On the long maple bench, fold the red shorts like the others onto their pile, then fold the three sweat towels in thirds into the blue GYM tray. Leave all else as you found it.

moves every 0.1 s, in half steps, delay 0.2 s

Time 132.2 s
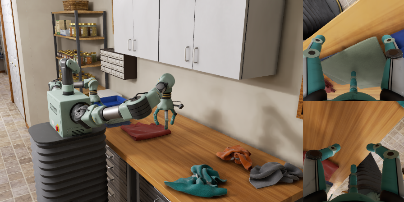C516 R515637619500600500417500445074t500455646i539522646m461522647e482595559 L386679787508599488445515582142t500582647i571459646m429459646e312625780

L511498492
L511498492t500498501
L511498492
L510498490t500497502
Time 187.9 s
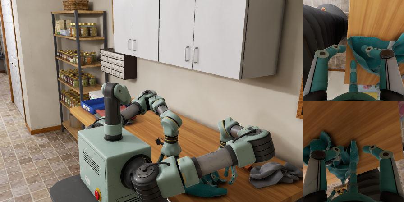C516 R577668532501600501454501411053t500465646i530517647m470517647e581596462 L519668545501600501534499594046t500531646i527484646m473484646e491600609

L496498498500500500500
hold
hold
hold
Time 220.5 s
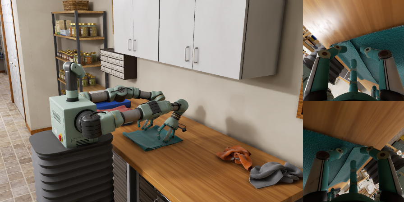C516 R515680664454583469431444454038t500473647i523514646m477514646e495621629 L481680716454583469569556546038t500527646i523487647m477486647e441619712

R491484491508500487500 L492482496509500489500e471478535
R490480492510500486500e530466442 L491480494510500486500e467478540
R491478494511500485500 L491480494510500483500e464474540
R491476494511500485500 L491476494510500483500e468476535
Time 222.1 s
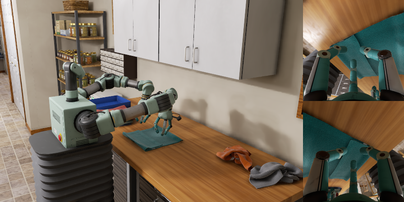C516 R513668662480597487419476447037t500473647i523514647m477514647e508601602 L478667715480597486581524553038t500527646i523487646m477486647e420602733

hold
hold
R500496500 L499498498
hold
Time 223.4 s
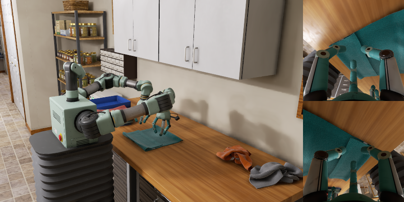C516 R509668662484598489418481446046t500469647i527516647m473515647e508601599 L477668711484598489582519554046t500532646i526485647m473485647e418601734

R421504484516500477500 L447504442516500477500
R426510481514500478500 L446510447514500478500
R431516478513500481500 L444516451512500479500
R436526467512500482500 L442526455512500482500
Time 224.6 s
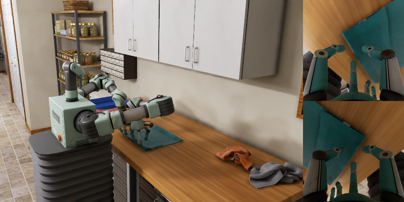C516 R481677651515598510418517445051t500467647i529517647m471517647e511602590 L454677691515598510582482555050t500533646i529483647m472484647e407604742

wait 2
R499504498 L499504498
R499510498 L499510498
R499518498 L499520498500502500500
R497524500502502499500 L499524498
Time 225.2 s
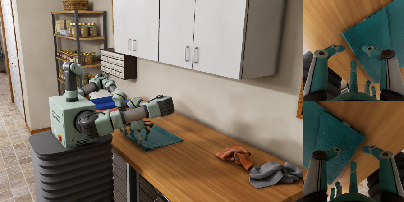C516 R481677651514599509418517445051t500467647i529517647m471517647e511603590 L454677691514598510582483555050t500533646i529483647m472484647e407604742

R496528498 L497528500
R498528497 L497528500
R499522498 L497524500
R499516498 L499516498
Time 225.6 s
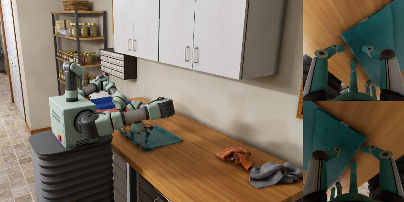C516 R481682651515598510418518446051t500467647i529517647m471517647e512606591 L455682691514599509582483554050t500533646i529483647m472484647e408607742

R499508498 L499508498
hold
hold
R500500500500500497500t500504500i497498500m504498500 L500500500502500499500t500497500i497502500m504502500
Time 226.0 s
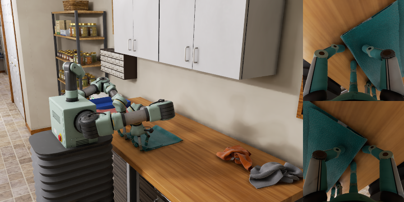C516 R481685651515598510418518446050t500467647i529517646m471516647e512608591 L455685691515598509582483554050t500533646i529484646m472484647e409610742

R503500500502500496500t500505500i496498500 L503500500503500498500t500496500i496502500
R504500502504500495500t500505500m504498500 L504500502504500495500t500496500m504502500
R505500504504500495500t500505500i496498500m504498500 L505500504504500495500t500496500i496502500m504502500
R505500504504500495500t500505500i496498500m504498500 L505500504505500494500t500496500i496502500m504502500
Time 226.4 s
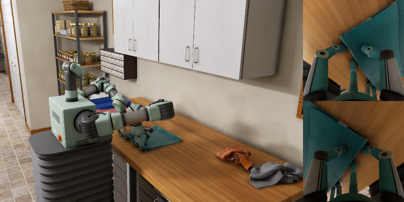C516 R481685651516598511418519446044t500470647i526515646m474515646e512608591 L455686691515598510582481554044t500530646i526485646m474485646e409610742

R505500504503500493500t500505500m504498500 L505500504505500494500t500496500m504502500
R505500504t500505500i497498500m504498500 L506500501504500495500t500496500i497502500m503502500
R505500504504500495500t500505500i497498501m504498501 L506500501504500495500t500496500i497502500m503502500
R505502504504500495500t500505500i497498501 L505500504504500495500t500496500i497502500m503502500
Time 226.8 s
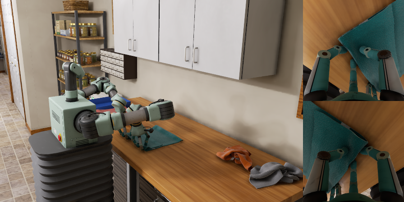C516 R482686652519597513418523447035t500475647i523513646m478513646e512608591 L456686692519597513582478553036t500526646i522487646m478487646e409610742

R506502501504500495500t500505500i497498501m503498501 L505500504504500495500t500496501i497502501m503502501
R506502501503500493500t500505500i496497500m504497500 L505500504504500495500t500496501i497502501
R507502503503500493500t500506500i496497500m504497500 L507500503504500495500t500495500i497502500m503502500
R505502504504498495500t500506500i496497500m505497500 L507502503504500495500t500494499i496502500m504503500
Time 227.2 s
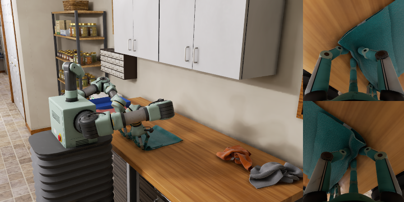C516 R483685653522596515419526447025t500482647i519511647m482511647e512608592 L457686692522596515581474553026t500521647i519489646m482489646e410610742

R505502504504500495500t500506500i496498500 L505502504504500495500t500494499i496502500
R507502503504500495500t500506499i495498500m504497500 L504502502504500495500t500495500m503502501
R507504503503500493500t500507499i495498500m505497500 L504500502504500495500t500495500i496502500m504502500
Rt500507499i495497500 Lt500495500i496502500m504502500
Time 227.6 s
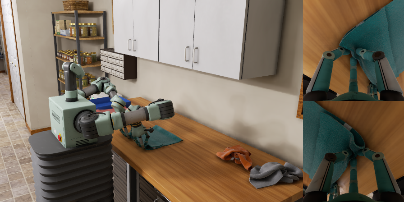C516 R484685654525595517420530447015t500487648i515509647m486509647e512608592 L458686693525595517580470552017t500515647i515491646m485491646e410610741

R503504500t500502499i499499500m505496500 L502502503t500494500i496503500m504503500
Rt500508496i493495496m508495496 L500502503502498499500t500494500i496503500m504503500
Rt500517491i482488489m518489489 Lt500493499i495503500m505503500
Rt500525485i474484481m527485480 Lt500498498i495504499m500501499
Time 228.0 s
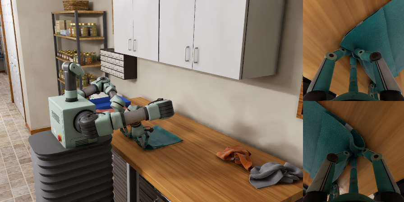C516 R485685654527595518421533448013t500488649i513509648m487508648e511608593 L459686693527595518580468551010t500512648i512493647m488492647e410610741

Rt500525485i474484481m527484479 Lt500498498i494504499
Rm526484480 Li493505499
Li495503499
L500502500t500489495i489507493m511507495
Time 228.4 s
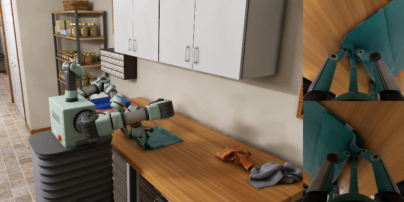C516 R485686654527594518421533448006t500491647i510507645m490507646e511608593 L459685694527595518579467552009t500512648i509495648m486492647e410609741

Lt500480489i480512484m521512487
Lt500475485i473516477m528516480
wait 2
R503488500498500504500 L503486500497500502500m525515482
R508470504496502508500 L509470503495500506500
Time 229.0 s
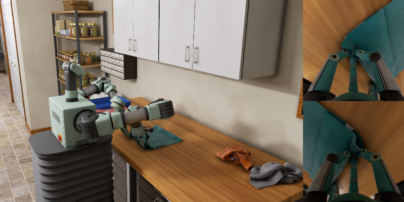C516 R485686654527594518421533448006t500491647i510507645m490507646e511608593 L459686694527594519579467552005t500510647i507495647m489493646e411609741

R515448511492502510500t500523486 L518448509492500510500
R521434517492500513500 L525432512494500512500
R529426521492500513500 L530426515492500510500m524513483
R538426523494500512500e490456492 L533424519492500510500i481518481
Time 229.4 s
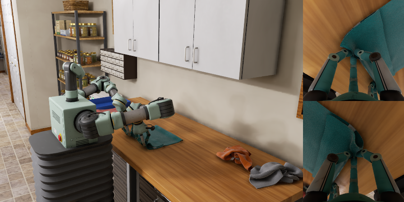C516 R486681655524596516420528447006t500491647i510507645m491507646e511605591 L461681694524596516580472553004t500510647i506494647m490495645e409607741

R542426525494500509500 L535428522492500510500i482518482
R540428526494500509500 L536428524492500510500
R531430520494504509500 L536430524494502509500
R522430514496508508500 L538430523496506508500
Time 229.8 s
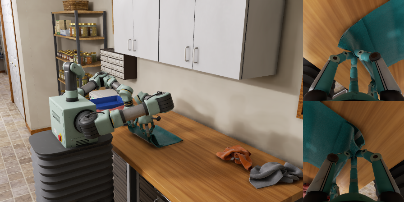C516 R493668660516598511418520446006t500491647i510507645m491507646e509597590 L467668698517598511582480554002t500510647i500493644m491496645e408599740

R510428508499516506500 L540430523499516506500
R504428502501524504500 L542428522502524503500
R500428500501528502500 L545426522504528502500
R500428500501528502500 L545428522502528503500
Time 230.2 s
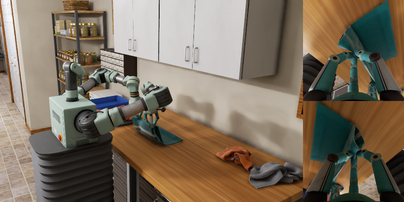C516 R498657663512599507416514448006t500491647i510507645m491507646e507590591 L473657702512599507584486552002t500510647i500493644m491496645e409592737

R500432500501528502500 L543432519501528502500
R498438501502530503500 L540436516503530500500
R497442500504530502500 L537442511506530501500
R494446499506530501500 L531446505506530501500
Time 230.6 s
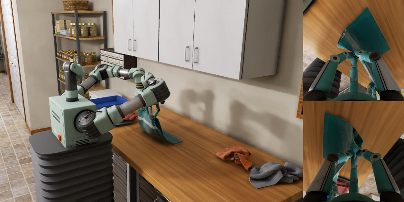C516 R498642664511599506407512466006t500491647i510507646m491507646e504583591 L483642707511599506593488534002t500510647i500493644m490497645e412585731

R489450495507528500500 L526452502508528501500
R482454495507528500500 L523454498510528500500
R475458493508530501500 L521458495510530500500
R471460493508530501500 L520458493509530499500
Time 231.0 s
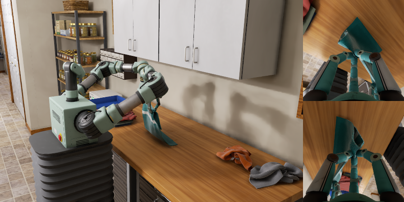C516 R498633664511599507402512483006t500491647i511507646m492507646e501578590 L489633709511599506598488518002t500510647i500493644m490497645e415579725

R469460495510530500500 L520460493509530499500
R467462494509528499500 L519464492509528499500
R467466494509528499500 L516466491510528500500
R467468494510528500500 L516468491510528500500
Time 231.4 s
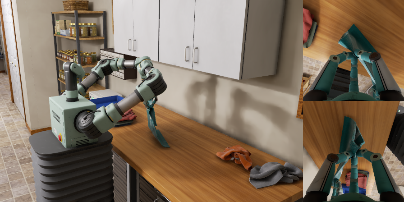C516 R493625663512599511401512505005t500491647i511506646m492507646e499574588 L494624708513599510599488495002t500510647i499493644m490497645e418575719

R469468495511528502500 L518468490512528499500
R472470495511528502500 L518468490512528499500m524511483
R474470498514528502500 L516470489514528500500
R476472500514528502500 L516474489516528501500
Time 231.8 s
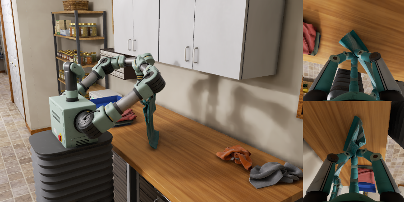C516 R487619662515598515403511524005t500491647i511506646m492508646e497571587 L498619707515598514597489476002t500510647i499493644m490497645e421572713

R477474502514528502500 L517474486516526501500
R475476503514526502500 L516476484516526501500
R475476506516526501500 L516476484516526501500
R475478506516526501500 L514480485516526501500
